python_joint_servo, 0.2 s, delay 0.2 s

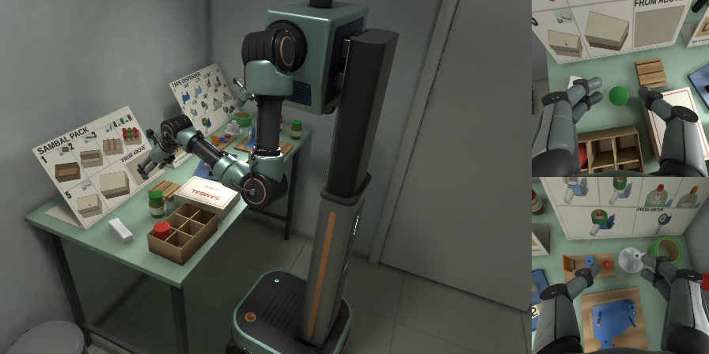R joints 2 22 99 10 -64 91, 568 -388 173, 60 -16 -79, 0 -98 20, 58, tips 0 -38 145, 12 37 146, -12 37 146. L joints -15 14 123 14 -71 90, 461 261 186, 57 -8 -82, -14 -99 0, 50, tips 0 34 145, 12 -33 147, -12 -33 147. Torso joints 836. Base. Camera -348 1011 847, 39 -75 -54, -87 -49 6
right.servo_j([0.039, 0.383, 1.722, 0.176, -1.116, 1.592])
right.gripper.move(0.058)
right.move_thumb(0.000, -0.038, 0.145)
right.move_index(0.012, 0.037, 0.146)
right.move_middle(-0.012, 0.037, 0.146)
left.servo_j([-0.265, 0.240, 2.140, 0.242, -1.247, 1.563])
left.gripper.move(0.050)
left.move_thumb(0.000, 0.034, 0.145)
left.move_index(0.012, -0.033, 0.147)
left.move_middle(-0.012, -0.033, 0.147)
torso.move(0.836)
base.move(0.000, 0.000, 0.000)

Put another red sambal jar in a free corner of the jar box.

right.servo_j([0.060, 0.443, 1.634, 0.065, -1.122, 1.916])
left.servo_j([-0.266, 0.242, 2.140, 0.243, -1.245, 1.567])
left.move_index(0.012, -0.032, 0.147)
left.move_middle(-0.012, -0.034, 0.147)
